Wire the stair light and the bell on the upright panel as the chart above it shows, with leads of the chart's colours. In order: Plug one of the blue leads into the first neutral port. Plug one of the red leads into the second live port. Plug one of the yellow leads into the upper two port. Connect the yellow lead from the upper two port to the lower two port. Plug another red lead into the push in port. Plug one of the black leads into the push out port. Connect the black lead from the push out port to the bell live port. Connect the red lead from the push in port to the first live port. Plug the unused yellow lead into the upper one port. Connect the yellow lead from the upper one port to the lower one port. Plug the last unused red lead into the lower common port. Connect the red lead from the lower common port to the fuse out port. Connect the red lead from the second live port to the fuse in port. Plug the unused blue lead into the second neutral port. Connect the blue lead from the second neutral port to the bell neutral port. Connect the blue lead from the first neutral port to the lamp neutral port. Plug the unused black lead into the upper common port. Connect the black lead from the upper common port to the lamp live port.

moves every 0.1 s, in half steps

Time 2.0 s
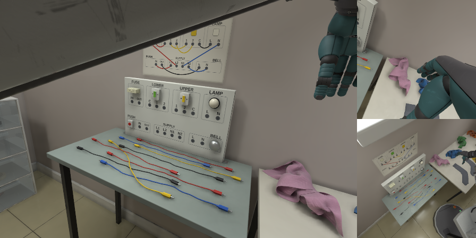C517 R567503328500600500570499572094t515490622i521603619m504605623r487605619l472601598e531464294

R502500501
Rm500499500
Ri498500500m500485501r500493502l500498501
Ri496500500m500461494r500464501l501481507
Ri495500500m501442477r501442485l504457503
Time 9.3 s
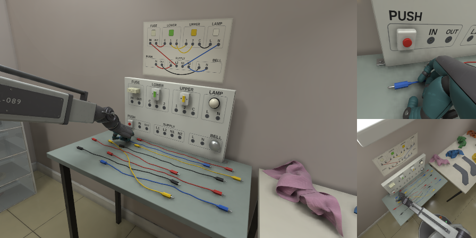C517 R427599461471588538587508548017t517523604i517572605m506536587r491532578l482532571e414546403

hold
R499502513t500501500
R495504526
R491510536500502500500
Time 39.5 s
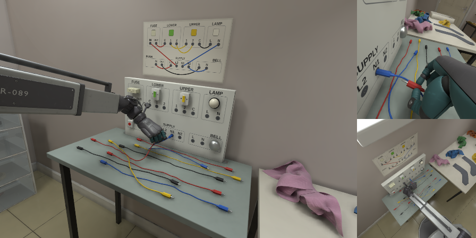C517 R481585435529590531579495439000t518538603i519561604m507533572r492529566l483531558e434538411

R493506541498466494500t501507496i501493496l501500499
R498506536499472496500m500499499
R502504530499478498500t501508496
R507502523499484498500r499500498
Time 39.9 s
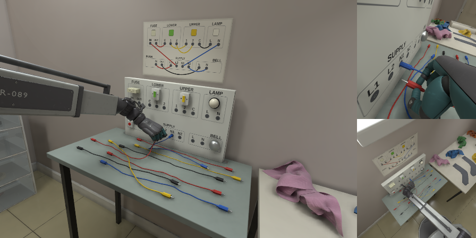C517 R480586444525590536590492458000t518539603i519561604m507532571r492529564l483531557e433539412

R507502517501490498500t501505498i501495498m500500499
R505500509502496499500t500503499i500497499m500501500
R502500501m500500502r500501500l501500502
Ri501497498m500500503l501500503
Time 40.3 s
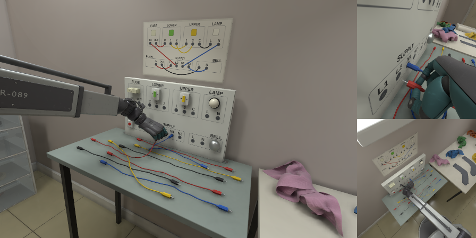C517 R481586446524590537592491462000t517538604i518561605m507533570r492529564l483531557e433540412

Rr500501501
hold
R505498503500506500500
R506496507502512499500
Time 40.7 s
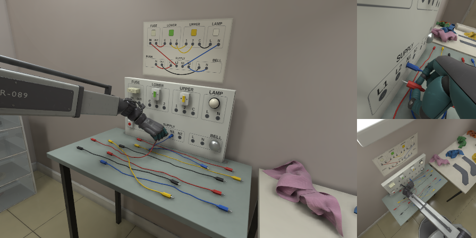C517 R481586446525590537591491460000t517538604i519561604m507532573r492530566l483531559e433540413

R507496509502510499500
R507500509
R507502509
R506500507
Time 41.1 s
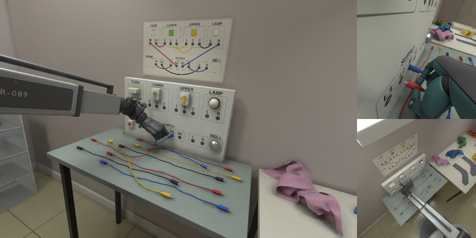C517 R482586448527589537590491456000t517538604i519561604m507532573r492530566l483531559e434540416

R505500505
Rt502504498i500496498m500500501
R502500501t502505498i500495498m500500499r499500498
Rt502506497r499500497l500500499
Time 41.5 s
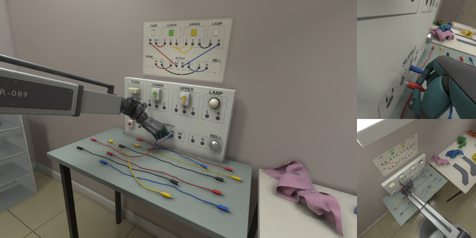C517 R482586449527589537589491456000t517538604i518561604m507532573r492530566l483531559e434540417

Rt502507496i501494497m500500498
Rt501505497i501495497m500500498
Rt501503498i501497498m500500499
R501500496m500500501r500500499l501500502
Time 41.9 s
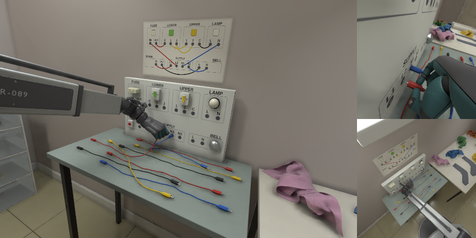C517 R482586449526589537590491456000t518538604i519561604m507532571r492529564l482531557e434540417

R498500492m500500502r499500500
R497500490i500497499r500500501
R498500492
R500500494
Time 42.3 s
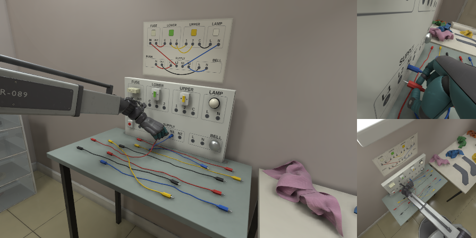C517 R481586447526589537590491456000t518538603i518562604m507532573r492529566l482531559e433540415

hold
hold
hold
R502498501498500501500
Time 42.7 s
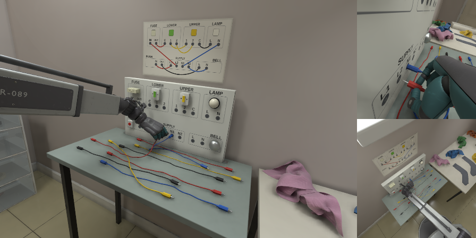C517 R481586447526589537590491456000t518538603i518562604m507532573r492529566l483531559e433540415

R501498504
R502498506
R504498507
R505500509
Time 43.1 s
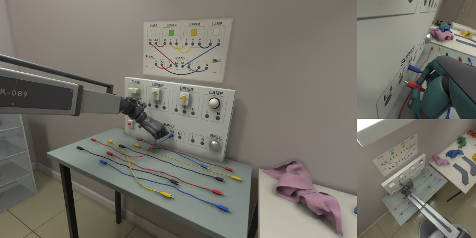C517 R481585448526590536590491456000t518538603i518562604m507532573r492529566l483531559e434540417

R506502507
R505502505
Ri501495498r500500499
Rt501504498i501494497m500500499r500500498l501500500
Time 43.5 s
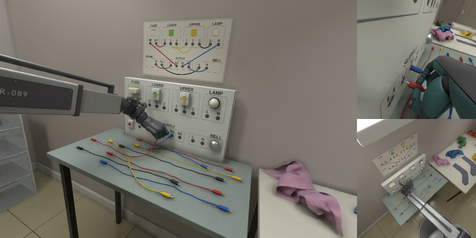C517 R482586449526590536589491456000t517538603i518562604m507532573r492529566l483531559e434540418

Rt501505498r500500497l501500499
Rt501506497i501493496m500500498
R502500499t501507497i501492496
R501500496
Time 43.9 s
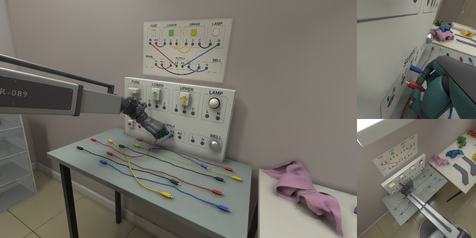C517 R482586449526589536590491456000t517538603i519561604m507532571r492529564l483530557e434540417

R500500494m500500499
R498500492t501505498i501495498l501500500
R498500492t501503499i501497499
Rm500500502l501500502
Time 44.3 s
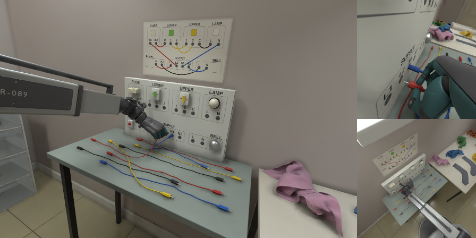C517 R481586448526590536590491456000t518538604i519561604m507532570r492529564l483530557e433540416

Rr499500500
Rt500503498i500497498m500500503
hold
R504502499501502502500
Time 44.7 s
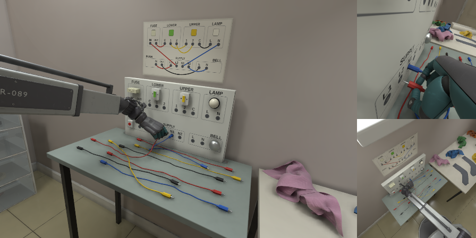C517 R481586448526590536590491456000t518538604i518561604m507532573r492529565l483530558e433540416

R508506498501504502500
R508506500500504500500
R507504504
R506500507
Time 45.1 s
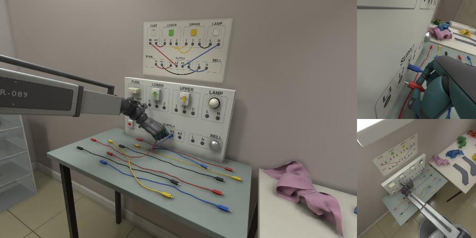C517 R482587448527590535589491454000t517538604i518561604m507532573r492529565l483530558e434541417

R506498507m500501501r500501500l501501502
R504498505
hold
hold
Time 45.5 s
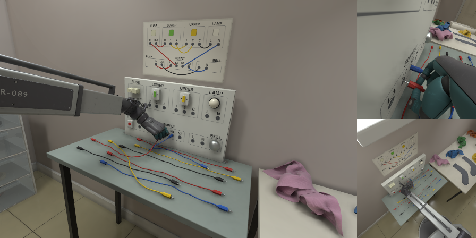C517 R483586449527590535589491454000t517538603i518561604m507533574r492530567l483531559e435540418

hold
R502496501t501505497i501494497r500499499
R501494502t501508496i501493496m500500498r500499497l501500500
R501494502l501500499
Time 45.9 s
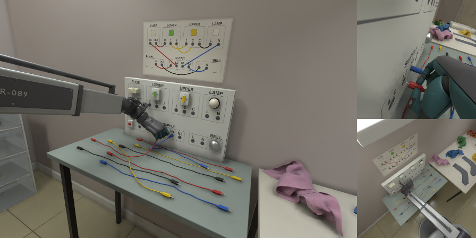C517 R483586449527590535589491454000t517538603i519561604m507533574r492529566l483531559e435540419

R501494502m500499497
R504496507l501500499
R507498510r499500498
R507500509t502509495i502491495m500500499
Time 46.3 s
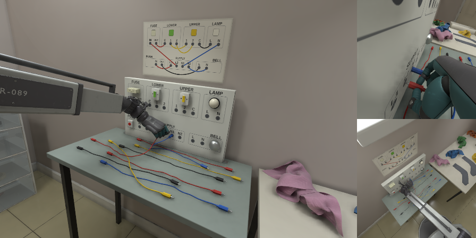C517 R483585450527590535588491454000t517539603i519561604m507532571r492529565l483531557e435539420

Rt502510494i502489494
Rt502512493i502488493
Rt503514492i503486492
R503500503t502511494i502489494r500500499l501500500
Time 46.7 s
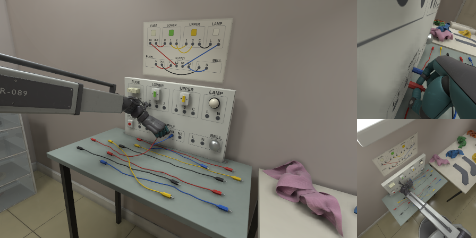C517 R483585451527590535588492454000t517539603i519561603m507532570r492529564l483531557e435539420

Rt501504498i501496498l501500500
Rt500499500i500501500r499500500l500500501
Ri500501500r499500500l500500501
R502500501t500499500i500501500r499500500l500500501
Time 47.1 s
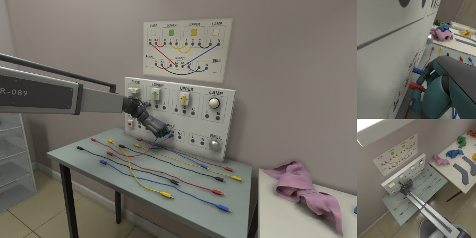C517 R483585451527590535589491454000t516537604i518562604m507532570r492529565l482530557e435539420

R501502496r501500500l501500500
R499502490
R499504484
R498504480t501501499i500499500m499504516r499502513l500502513
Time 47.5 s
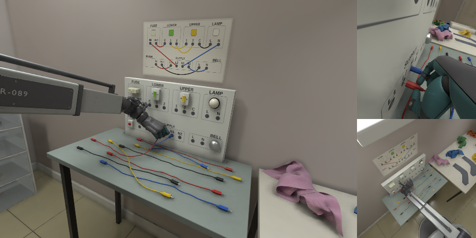C517 R483586449527590535589491454000t517537604i518563604m507532571r493529565l483530557e435540418

R499504482t501504498i500496499m499503514r499502510l500501511
R500504485t501506497i501495498m500501506r499501503l501501505
Ri501495498m500499496r500499496l501500496
Rm500498496r500499496l502500496
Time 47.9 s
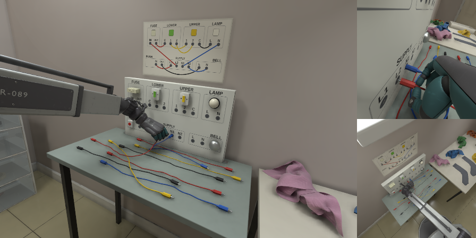C517 R482586447527590535589491454000t518541602i519559603m507534579r492530572l483531563e434540416

Rt500503499m500499496r500499496l501500496
R502500501i500497499m500499496r500499496l501500496
Rt501504499m500499496r500499496
Rm500499496r500499496l500500497
Rt501505498i501496498m500499496r500500496l500500498
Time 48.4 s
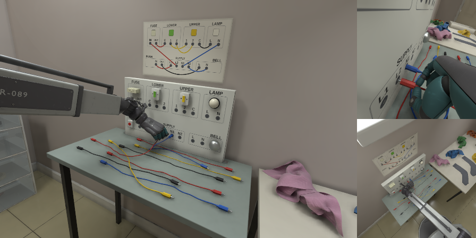C517 R482586447527590535589491454000t517542602i519558603m507532574r492528567l483531558e434540416

R504500501t501506497i501494497
R505500505t501507496i501493496m500500497r500500497
R507500509t502509495i502492496
R505498511t503510494i502491495
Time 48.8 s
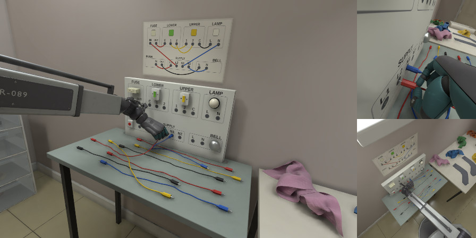C517 R483586447527590535588491454000t516542602i520557602m507532570r492528565l483531557e434540416

R505498511t503511493i502490494
R506500515
R509502516
R509502516
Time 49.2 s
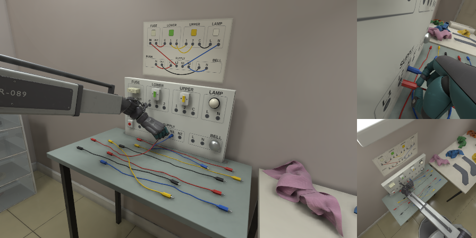C517 R483586448527589535588492454000t514542602i520557602m507532570r492528564l483531557e435540417

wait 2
R507504517
R505504517
R505504517
R505506517
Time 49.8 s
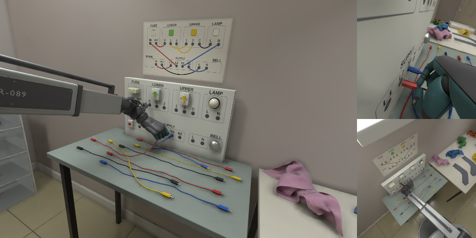C517 R483586448527589536588492453000t514543602i519558602m507532570r492528564l483531557e435540418

hold
hold
hold
R505504517
hold
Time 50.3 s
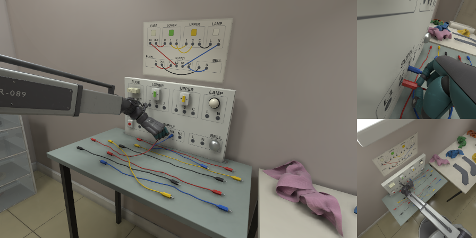C517 R483586448528589536588492453000t514543601i519558602m507532570r492528564l483531557e435540418

R504502520
hold
hold
R499502502t505510494i502490495
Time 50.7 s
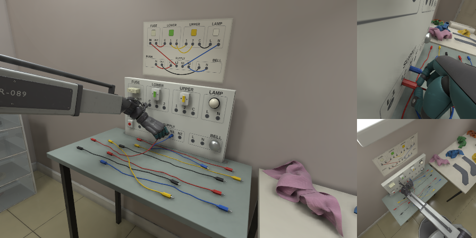C517 R483586449527589536588492453000t514543602i519558602m507532570r492528564l483531557e435540419

R494502493t504505497i501494497m500500503r499501502l500500502
R494502493t502496501i499501501m500502510r499502508l500500509
R496500495t500489503i496506502m500503512r499501508l499501509
R495494489t499488503i497508502m499504511r500501505l500501511
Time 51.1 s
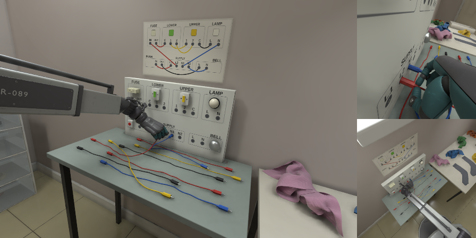C517 R482586448527590536589492454000t518539603i519560604m507533578r492530571l482531563e434540417

R493490483t500495501i499502501m499503508r500501503
R501488475501506502500t500497499i499501500m500501503r500501503
R512488468502510501500t501496499i500503500m500501502r500501503
R529490456502516501500t500492500i499507500m500500502r500501503l500501502
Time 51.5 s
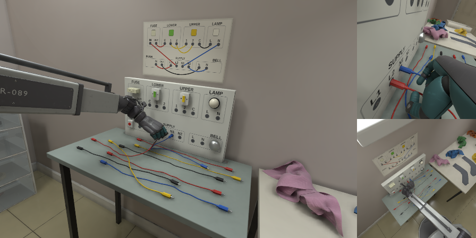C517 R481584443528589535587493451004t518531604i518565605m506536585r492531576l482531569e433538413

R549492446502522501500t500492502i499507501
R564498440505524503500t499495500i499505500m500500501
R574502437505524503500
R580504438505524503500
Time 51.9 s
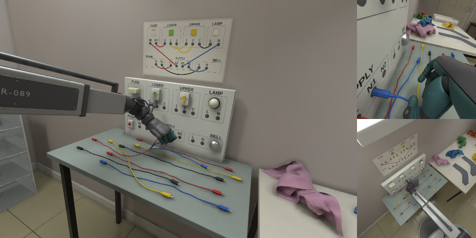C517 R494583430532589533577496437015t517524604i517572605m506536587r492532578l481532571e444537407

R581504440504524501500
R581506441502524501500
R583508441502524501500
R582510443502522501500
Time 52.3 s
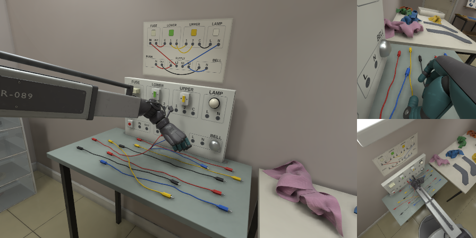C517 R512584417536588530565499424015t517524604i517572605m506536587r492532578l482532571e460537401

R582512443505522503500
R582512445505522503500
R584512445502522501500
R585514447502524501500
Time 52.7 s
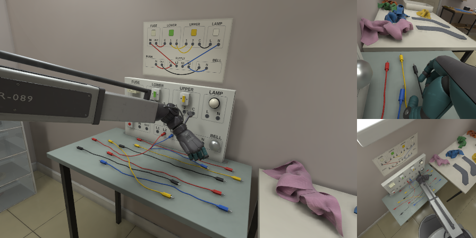C517 R530587405539588527552503414015t517524604i517572605m506536587r492532578l482532571e478539395

R583516447504524501500
R581518450504524501500
R577520455504522501500
R565522465502520501500
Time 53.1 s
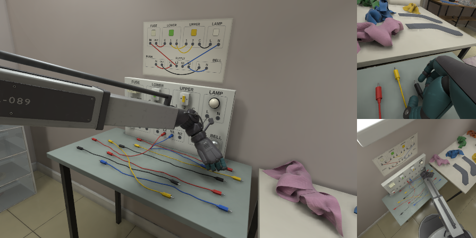C517 R548591394542588523536507407015t517524604i517572605m506536587r492532578l482532571e496542391

R551522475502518501500
R535520486502514501500
R523518493502508501500
R512510497500504500500
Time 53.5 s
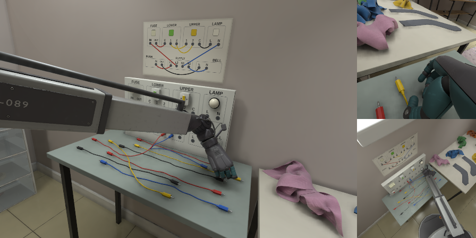C517 R557595390543588520526509404015t517524604i517572605m506536587r492532578l482532571e506545390

hold
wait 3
R501500502
hold
hold
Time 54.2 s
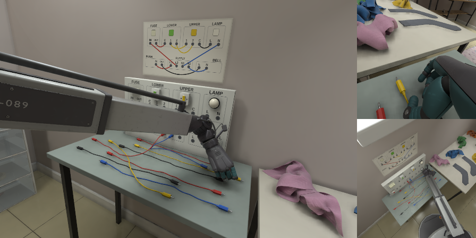C517 R557595390543588519525509404015t517524604i517572605m506536587r492532578l482532571e506546391

R500500500
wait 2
R511502501
R520504505
R529510506500502500500
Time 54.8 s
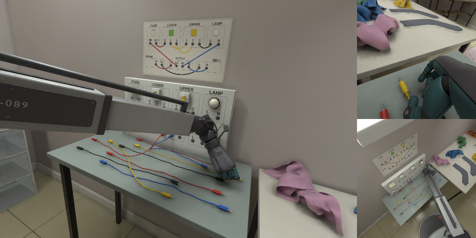C517 R560596391543588519525509404015t517524604i517572605m506536587r492532578l482532571e508546391

R531514506500504500500
R526520505
R520522505
R513520502
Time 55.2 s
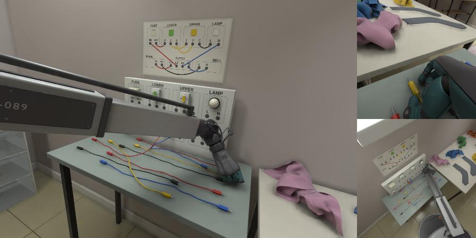C517 R565600392544588518523509403015t517524604i517572605m506536587r492532578l482532571e514550393

R508516500
R504514499
R500514500t500501500i500499501
R501514502t501505500i500497501
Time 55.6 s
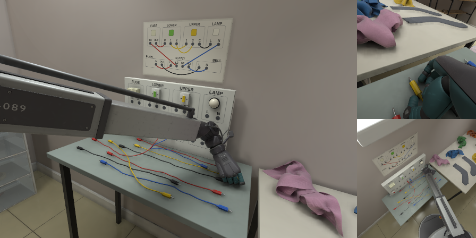C517 R565602391544588518523508403014t517524604i518570603m506536587r492532578l482532571e515552394

R501514504i500498502
R501514504i500498502
Rt500503500i500498502
hold
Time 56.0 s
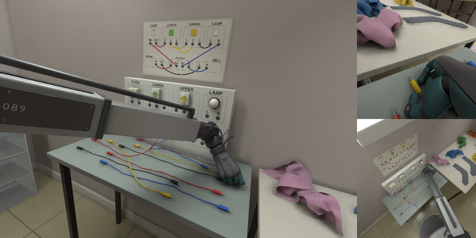C517 R565602391544588518524508403007t518529604i519565603m506536587r492532578l482532570e515552394

Rt500502500i500498502
Rt500502500i499498502
Rt500503500i499498502
Rt500503500i500497502
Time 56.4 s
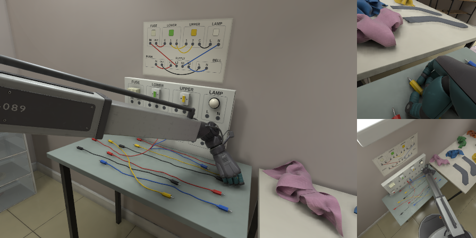C517 R565602391543588518524508403002t518532604i519562603m506536587r492532578l482532570e515552394

Rt500504500i500497502
Rt500500499i500501502
Rt500503498i500499500m500499498r500499497l500500499
Rt500505497i500497499m500498496r500499496l501499496
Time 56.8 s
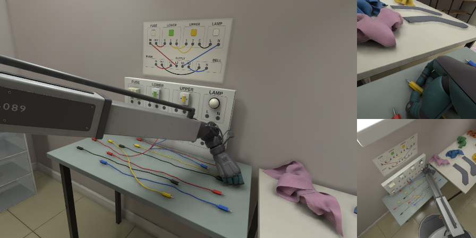C517 R565602391543588518524508403000t518533603i519560602m506536586r492531577l482532569e515552394

Rt501507497i501496498m500498496
Rt501506498i501494498m500498496r500499496l501499496
Rt501507498m500498496r500499496l501499496
Ri500494498m500498496r500499496
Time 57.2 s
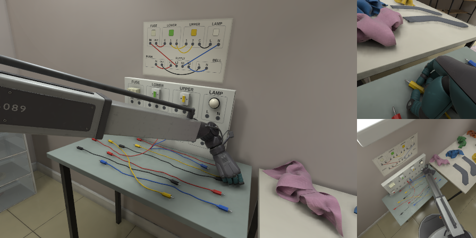C517 R565603392544588518524509403000t518536603i520559602m507533581r492530573l483531564e515553394

Rm500499496r500499496l501500496
R501506502m500499496r500499496l501500496
R501502502m500499496r500499496
R501496502i501493498m500499496r500499496l500500497
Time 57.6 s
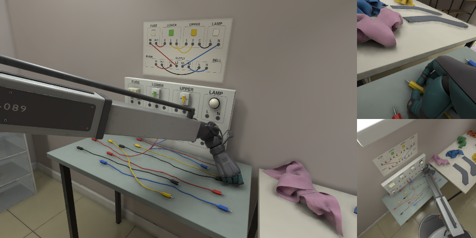C517 R565602392544588518524509403000t518536603i519559603m507532576r492529569l484531559e515552394

R500490500m500499496r500499496
R500480500t500504498i501494498m500500496r500500496l500500498
R499468498t500501499i500497498
R495454497500498500500m500501499l500500501
